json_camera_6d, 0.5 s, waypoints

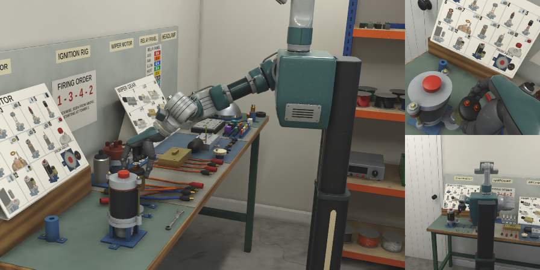R -188 106 1367, -11 99 2, -96 -11 26, 40, tips 15 17 124, 23 73 125, 7 72 125, -10 43 56, -22 42 51. Base. Camera 656, 4 -96 -28
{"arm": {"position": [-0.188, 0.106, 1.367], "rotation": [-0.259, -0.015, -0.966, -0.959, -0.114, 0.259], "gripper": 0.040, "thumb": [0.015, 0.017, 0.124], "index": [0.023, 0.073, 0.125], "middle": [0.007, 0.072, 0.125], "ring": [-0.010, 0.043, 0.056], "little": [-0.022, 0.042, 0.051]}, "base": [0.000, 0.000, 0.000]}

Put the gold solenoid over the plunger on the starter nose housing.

{"arm": {"position": [-0.190, 0.110, 1.357], "rotation": [-0.277, -0.016, -0.961, -0.954, -0.118, 0.277], "gripper": 0.026, "thumb": [0.019, 0.049, 0.115], "index": [0.022, 0.055, 0.121], "middle": [0.006, 0.057, 0.120], "ring": [-0.010, 0.043, 0.056], "little": [-0.021, 0.041, 0.052]}, "base": [0.000, 0.000, 0.000]}
